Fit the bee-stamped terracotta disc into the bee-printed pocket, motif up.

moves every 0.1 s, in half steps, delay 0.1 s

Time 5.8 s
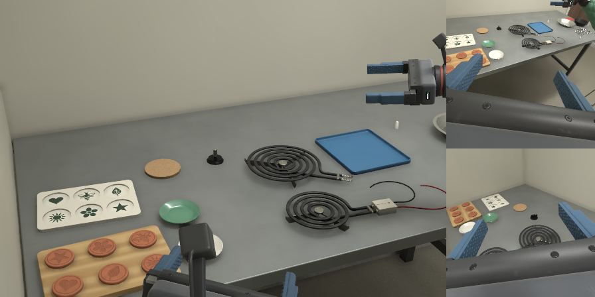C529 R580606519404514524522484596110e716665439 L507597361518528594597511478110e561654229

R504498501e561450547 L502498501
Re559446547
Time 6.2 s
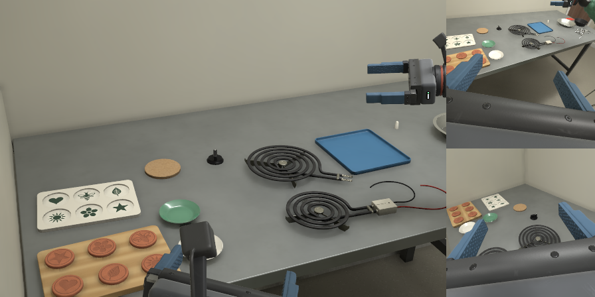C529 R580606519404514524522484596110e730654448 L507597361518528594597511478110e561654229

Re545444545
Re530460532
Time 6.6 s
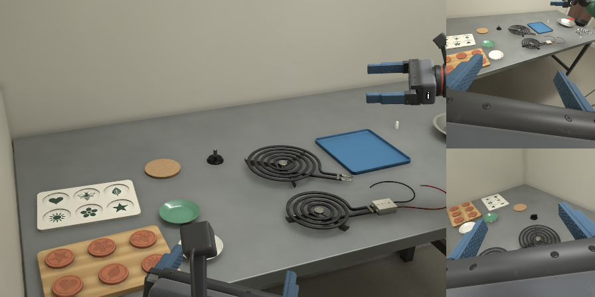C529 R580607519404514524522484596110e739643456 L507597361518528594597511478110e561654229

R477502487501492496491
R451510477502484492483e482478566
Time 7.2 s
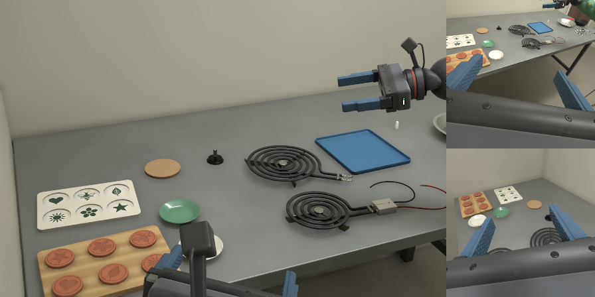C529 R562611512403522508503480598084e733638473 L507597361518528594597511478110e561654229

R407526455505472485500
R406526457505472485500
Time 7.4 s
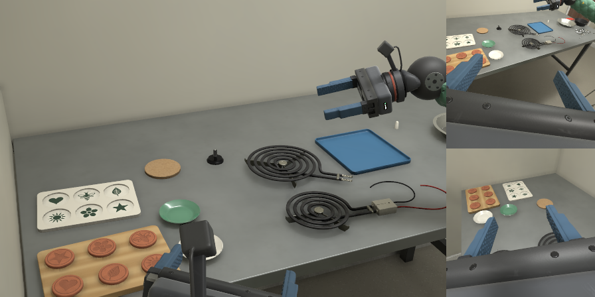C529 R552615508404527498492479597075e726635484 L507597361518528594597511478110e561654229

R410528458504474487500
R412528459504474487500e397502559
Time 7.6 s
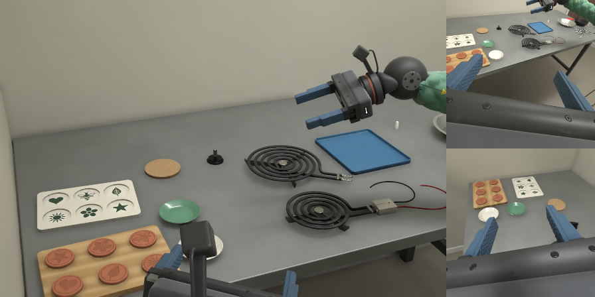C529 R542618504406533489482478596075e717632495 L507597361518528594597511478110e561654229

R410530458504472487500e384516545
R410530458504472487500e380518537
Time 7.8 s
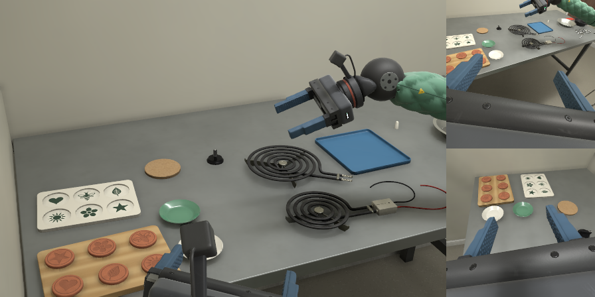C529 R532622500409538481471478593075e707632501 L507597361518528594597511478110e561654229

R410532458505472485500e376516530
R410532458505472485500
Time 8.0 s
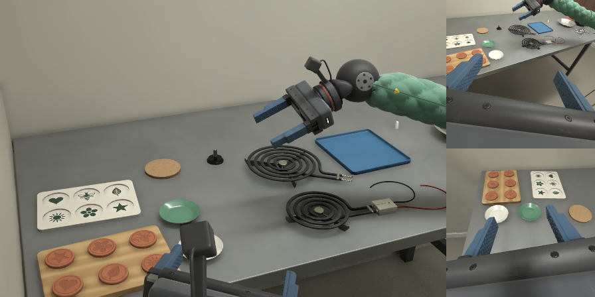C529 R522626496414542473461478589075e694634505 L507597361518528594597511478110e561655229

R412534459504472487500
R412538459504474487500
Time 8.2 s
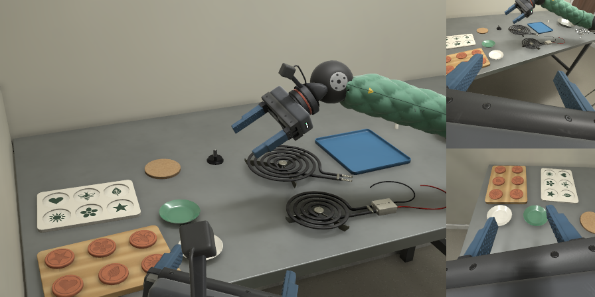C529 R512630492419547464450479584075e681635508 L507597361518528594597511478110e561654229

R414538460505474485500
R413540462505472485500
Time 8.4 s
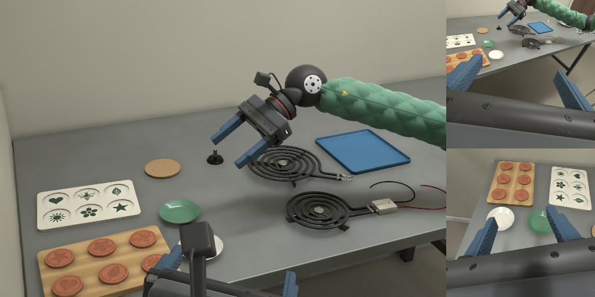C529 R503634488426552458441481579075e669637509 L507597361518528594597511478110e561654229

R415542464505472485500
R417546463504474487500e372506482
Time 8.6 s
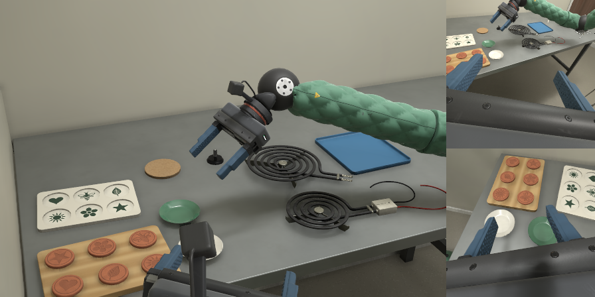C529 R493639484434557451432483572075e655637509 L507597361518528594597511478110e561654228

R419546463504474487500e373504477
R424548467507474485500e376496475
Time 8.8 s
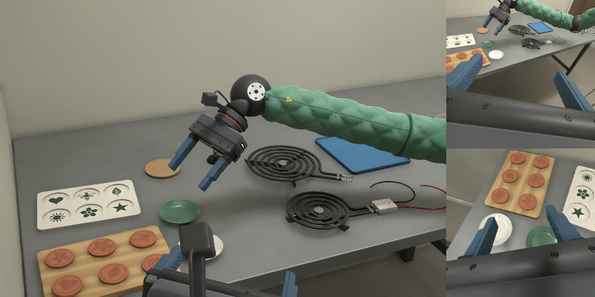C529 R484645480442560445425486564075e642638507 L507597361518528594597511478110e561654228

R429546471507474485500
R439544473504474487500
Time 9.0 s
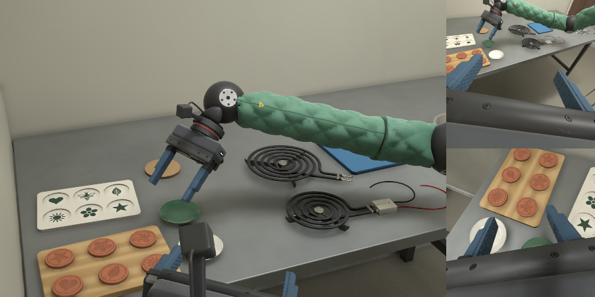C529 R475650476452565441418489556075e629638505 L507597361518528594597511478110e561654228

R454536478504474487500
R471528485506474487500
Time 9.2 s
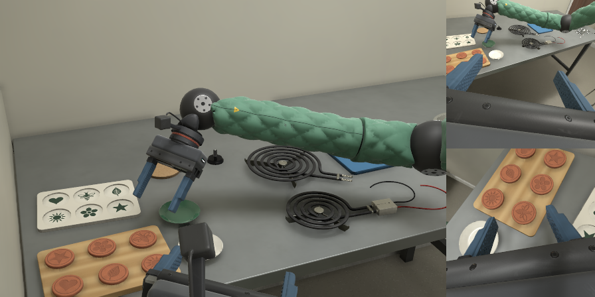C529 R469655474461567437412493547075e618636502 L507597361518528594597511478110e561654228

R484518491505478489500
R495508496503484490500
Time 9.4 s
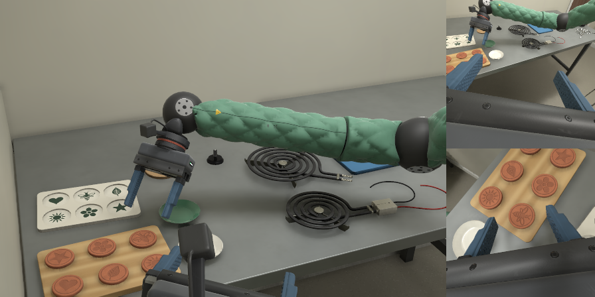C529 R466658472471570435408497538075e609633501 L507597361518528594597511478110e561654228

R500500500502490494500
hold
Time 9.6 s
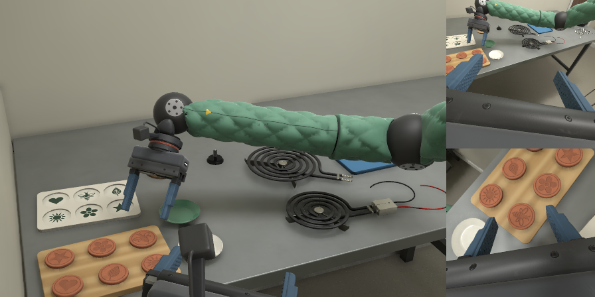C529 R465659472476572434406500534075e605631500 L507597361518528594597511478110e561654228

hold
hold
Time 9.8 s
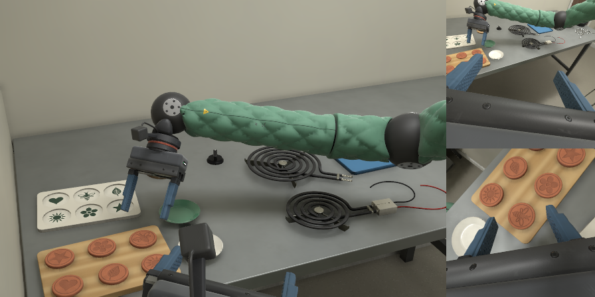C529 R465659472477572434405500533075e604631500 L507597361518528594597511478110e561654228

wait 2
R504494501
R506494502
hold
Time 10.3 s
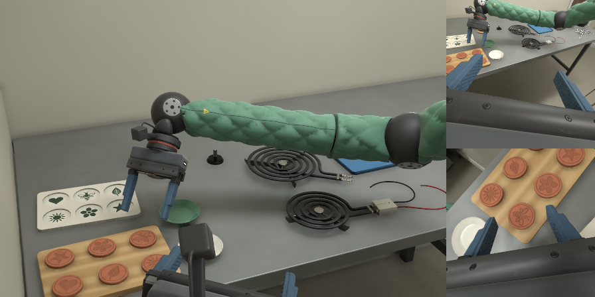C529 R465659472477572435406500533075e604631501 L507597361518528594597511478110e561654228

hold
hold
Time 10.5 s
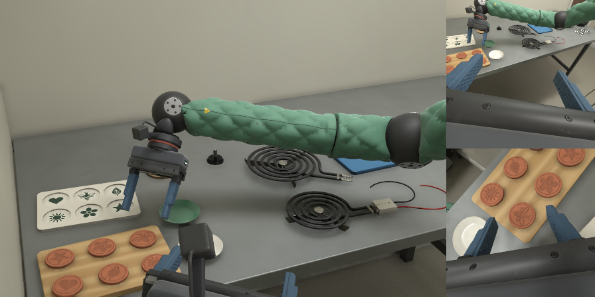C529 R465659472477572435406500533075e604631501 L507597361518528594597511478110e561654228

R496516478500500500496
R493536460
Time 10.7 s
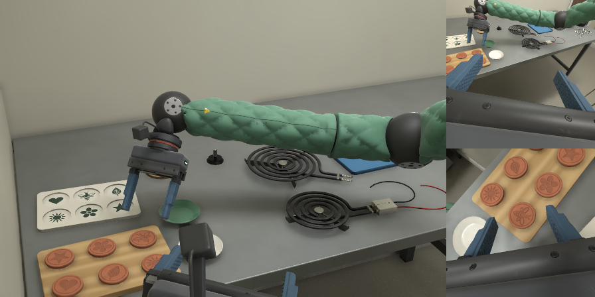C529 R465659472477572434406500533075e604631501 L507597361518528594597511478110e561654228

R495544467
R499538489
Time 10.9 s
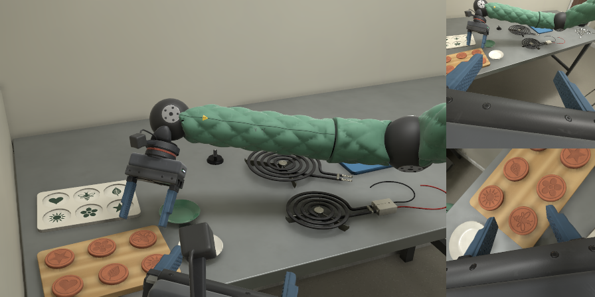C529 R464663467477572434405500533071e603632498 L507597361518528594597511478110e561654228

R501526496 L504496501
R502512499
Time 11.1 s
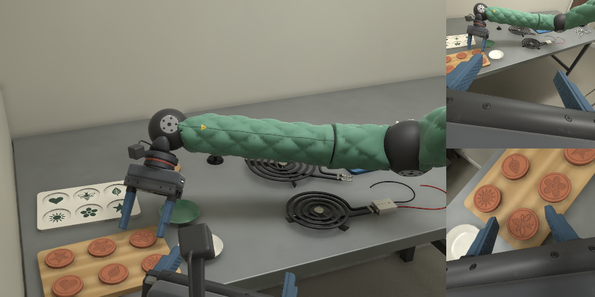C529 R464667466477572435406500533071e603634497 L507597361518528594597511478110e561654228

R504502501
R504500501
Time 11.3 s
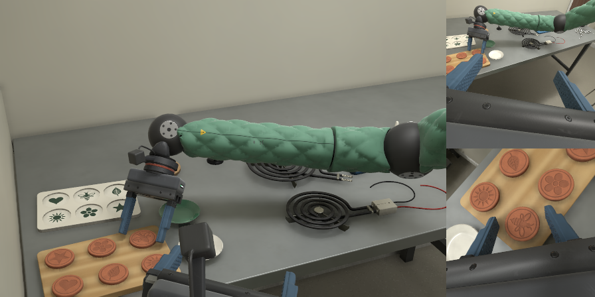C529 R464669466477572434406500533071e603634497 L507597361518528594597511478110e561654228

R502498501500500500479
hold
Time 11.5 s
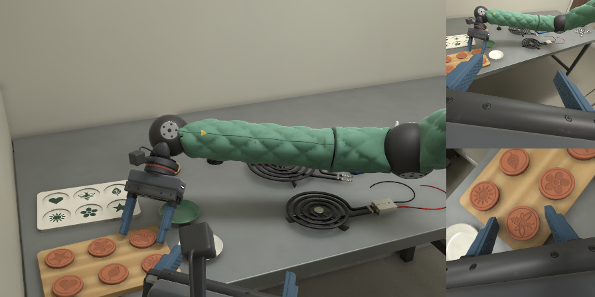C529 R464670466477572434406500533071e603634497 L507597361518528594597511478110e561654228

hold
hold
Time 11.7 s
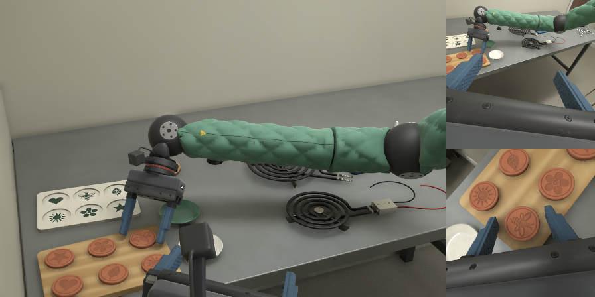C529 R464670466477572434405500533061e603634497 L507597361518528594597511478110e561654228

hold
hold
R504498501500500500495
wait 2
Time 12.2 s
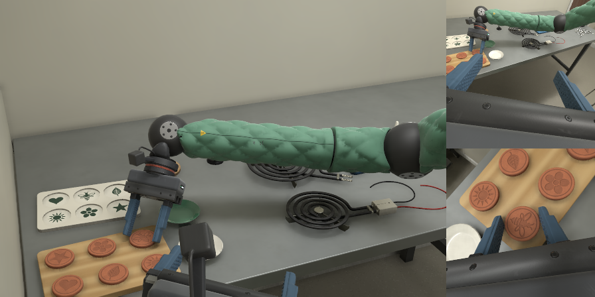C529 R464670466477572434406500533054e603634497 L507597361518528594597511478110e561654228

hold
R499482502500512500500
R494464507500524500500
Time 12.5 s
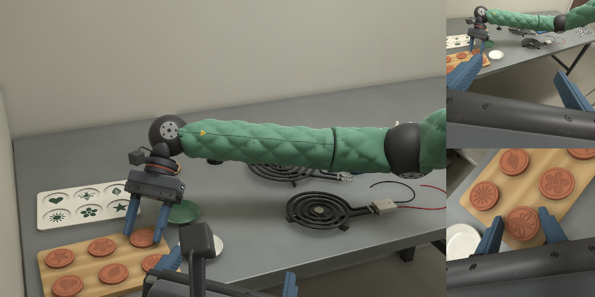C529 R464669466477572435406500534054e603634497 L507597361518528594597511478110e561654228

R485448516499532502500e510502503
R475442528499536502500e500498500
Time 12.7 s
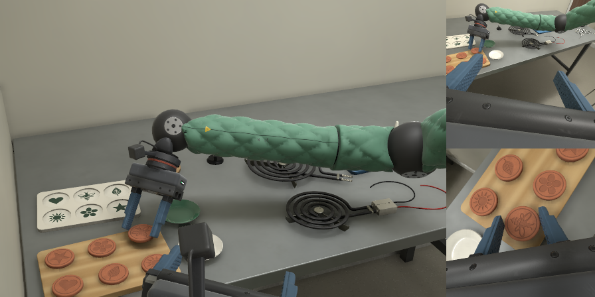C529 R463665467470572438410500543054e605634498 L507597361518528594597511478110e561654228

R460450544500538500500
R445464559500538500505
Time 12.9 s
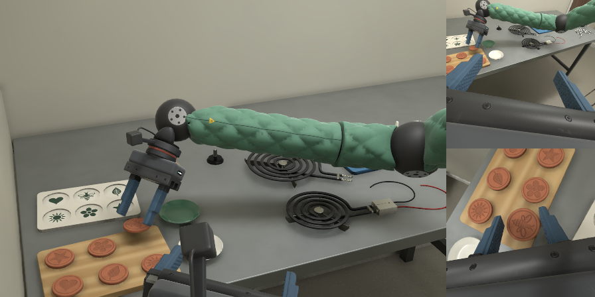C529 R459659470462572442417500555055e606634498 L507597361518528594597511478110e561654228

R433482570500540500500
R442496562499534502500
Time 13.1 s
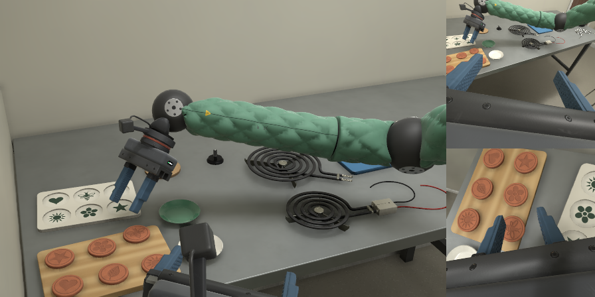C529 R453656477454572448425500567050e604632499 L507597361518528594597511478110e562654228

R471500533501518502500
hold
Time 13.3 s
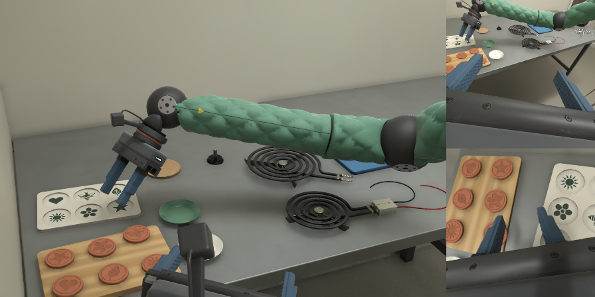C529 R447657483448572453433501574050e601631498 L507597361518528594597511478110e561654228

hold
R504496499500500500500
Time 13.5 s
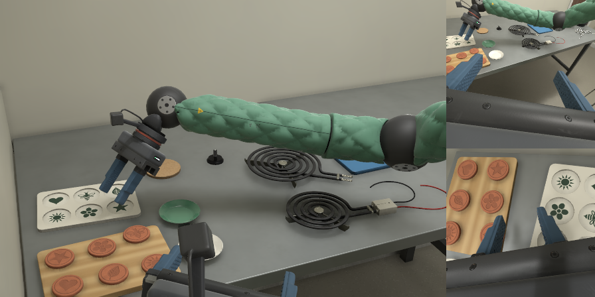C529 R447656484448572454434500575050e601631498 L507597361518528594597511478110e562654228

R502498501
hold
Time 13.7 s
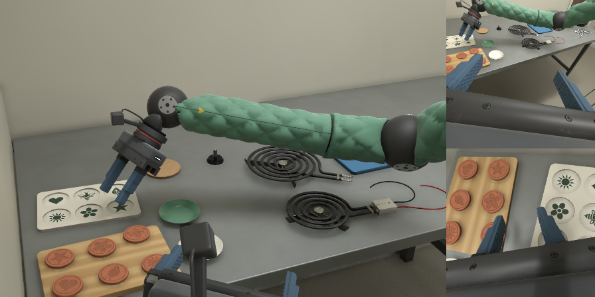C529 R447656484448572454434500575050e601631498 L507597361518528594597511478110e562654228

R511498497
R541500481
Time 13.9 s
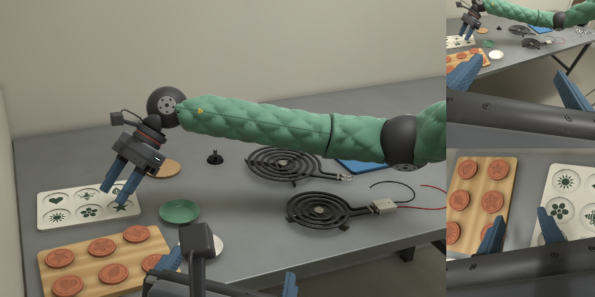C529 R447657483448572454434500575050e601631498 L507597361518528594597511478110e562654228

R568504468500500500525
R575504464
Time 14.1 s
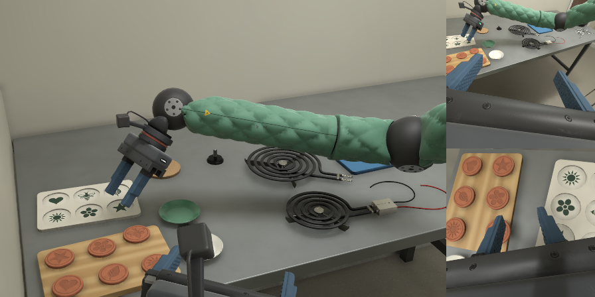C529 R452657481448572454434500575050e604632499 L507597361518528594597511478110e561654228

R564502469
R543504482 L502498501
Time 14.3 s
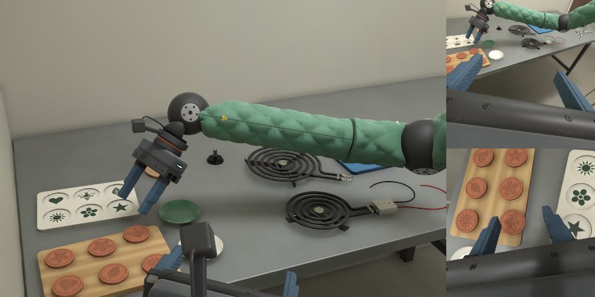C529 R460658477448572454434500575074e612635501 L507597361518528594597511478110e562654228

R524502490
hold
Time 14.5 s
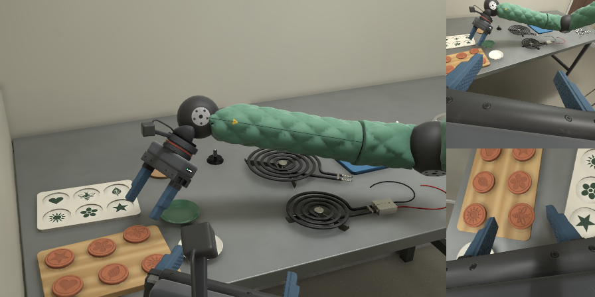C529 R464658475448572454434500575075e617636502 L507597361518528594597511478110e562654228

hold
R502498499
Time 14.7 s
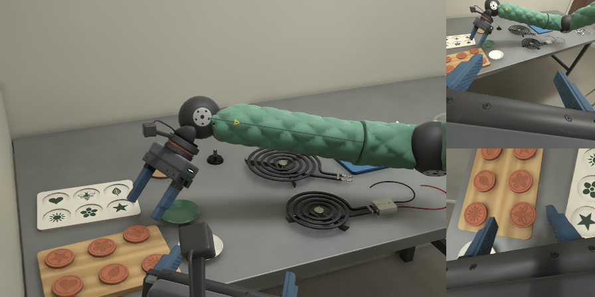C529 R464658475448572454434500575075e618636502 L507597361518528594597511478110e561654228

hold
hold
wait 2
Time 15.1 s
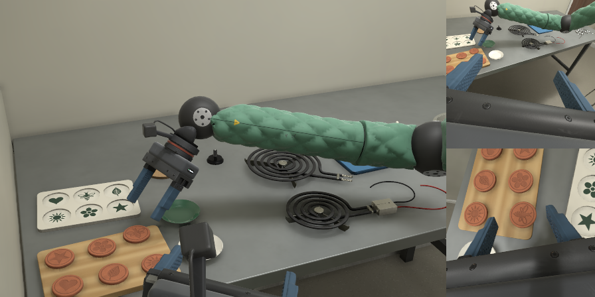C529 R464658475448572454434500575075e618636502 L507597361518528594597511478110e561654228

hold
R486518483500500500496
R471540471e465520464
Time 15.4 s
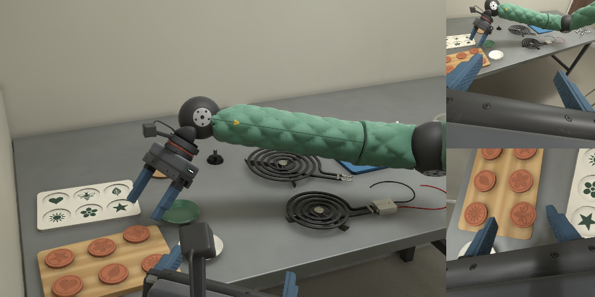C529 R463660474448572454434500575074e617637501 L507597361518528594597511478110e562654228

R476548476
R492538491499500502500
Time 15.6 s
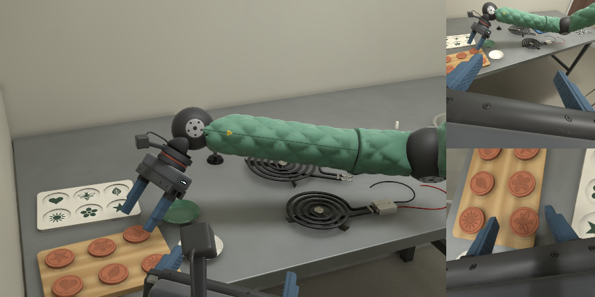C529 R460664471448572454434500575071e615638499 L507597361518528594597511478110e562654228

R502526501
R504512501
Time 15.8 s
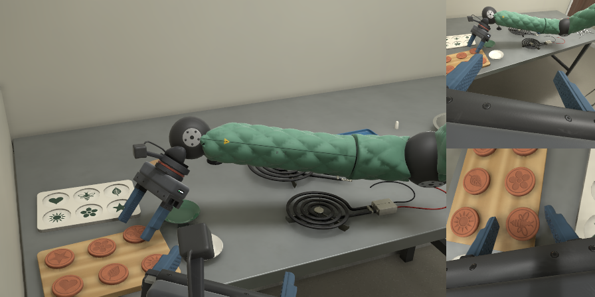C529 R459669471448572454434500575071e614640497 L507597361518528594597511478110e561654228

R502502501
hold
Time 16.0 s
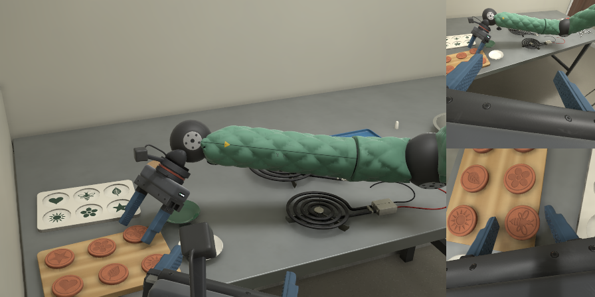C529 R459670471448572454433500575071e614640496 L507597361518528594597511478110e561654228

R502498501
R502498501500502500479
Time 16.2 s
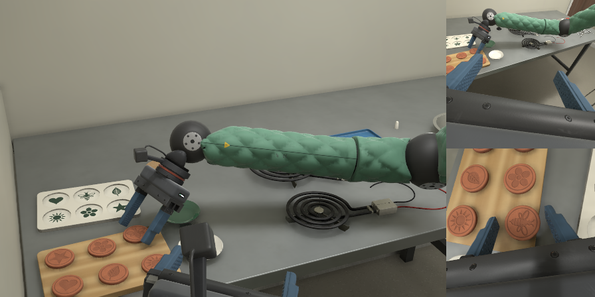C529 R459670470448572454434500575071e614640496 L507597361518528594597511478110e561654228

hold
R502496501500500500500
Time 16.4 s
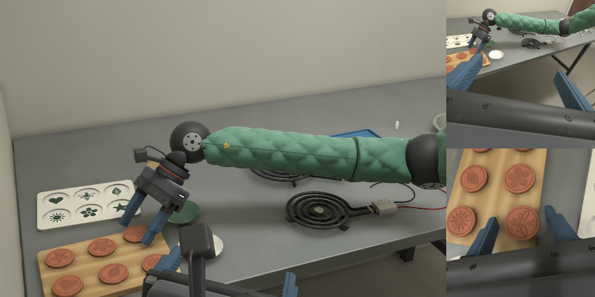C529 R459670470448572454434500575061e614640496 L507597361518528594597511478110e561654228

hold
hold
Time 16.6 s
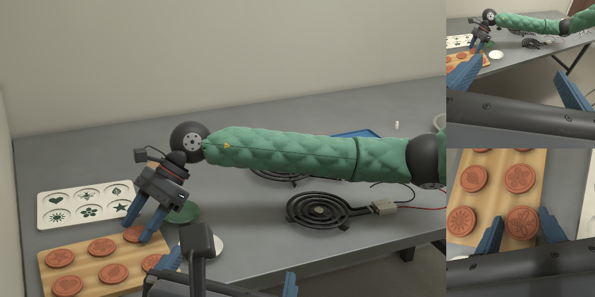C529 R459670470448572454434500575054e614640496 L507597361518528594597511478110e561654228

R502498501500500500495
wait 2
R501482502500504500500
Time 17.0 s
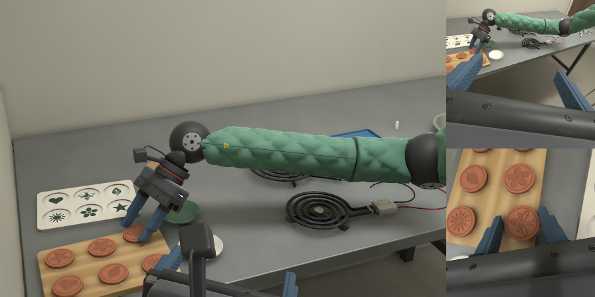C529 R459670470448572454434500575054e614640496 L507597361518528594597511478110e561654228

R501466504500510500500
R492450512499514502500
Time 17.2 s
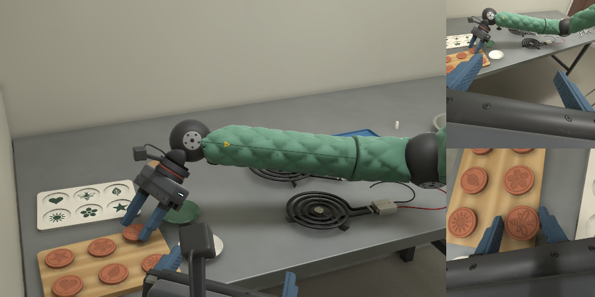C529 R459668471447572455436500576054e614640496 L507597361518528594597511478110e561654228

R483444522499516502500
R468448538500516500500
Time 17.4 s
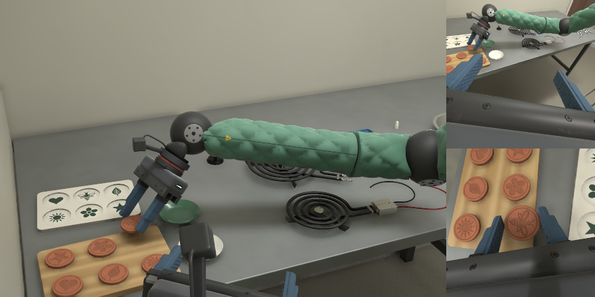C529 R458663472444572458440500580054e614639497 L507597361518528594597511478110e561654228

R453460551500518500500
R444478561500518500500e445482488
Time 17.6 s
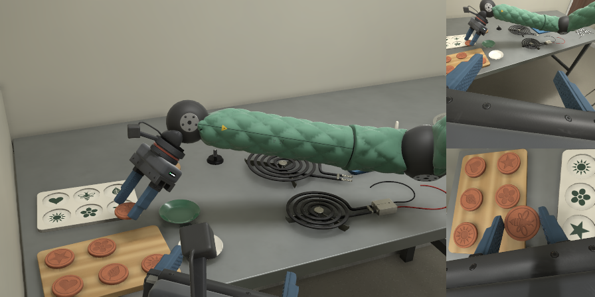C529 R453658477442572462445500583054e612637499 L507597361518528594597511478110e561654228

R444496561500516500500
R447508559502518501500
